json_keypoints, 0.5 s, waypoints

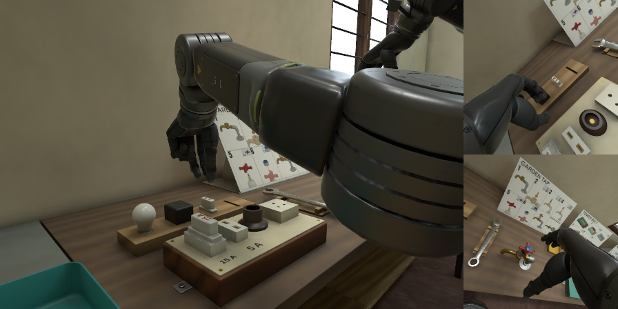R 434 49 299, 0 0 -100, 100 0 0, 96, tips 15 -12 123, 21 106 124, 4 106 125, -13 107 122, -28 104 102. L 463 507 147, 2 -12 -99, -100 8 -3, 26, tips 15 -26 124, 24 -67 126, 6 -68 125, -10 -40 66, -22 -39 60. Camera -34 746 276, 85 -50 -17, -51 -86 -1
{"right": {"points": [434.4, 49.4, 419.2, 376.1, 49.1, 299.3, 492.1, 49.1, 299.0], "thumb": [14.9, -12.0, 123.1], "index": [21.1, 105.6, 124.2], "middle": [3.9, 106.3, 125.3], "ring": [-12.6, 106.7, 121.6], "little": [-28.2, 104.3, 102.2]}, "left": {"points": [460.4, 522.4, 266.2, 440.0, 509.3, 146.5, 485.8, 505.7, 147.9], "thumb": [15.4, -26.3, 124.3], "index": [23.6, -67.2, 125.7], "middle": [6.0, -67.5, 125.3], "ring": [-10.0, -40.2, 66.3], "little": [-21.7, -39.3, 60.0]}}

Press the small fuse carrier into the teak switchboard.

{"right": {"points": [434.2, 49.3, 419.2, 376.0, 49.2, 299.3, 492.0, 49.1, 299.1]}, "left": {"points": [506.0, 488.5, 265.5, 496.8, 463.5, 146.1, 529.5, 497.2, 145.8], "thumb": [15.5, -25.3, 124.4], "index": [23.7, -67.5, 125.7], "middle": [6.0, -67.8, 125.5], "ring": [-10.0, -40.3, 66.6], "little": [-21.5, -39.3, 60.2]}}
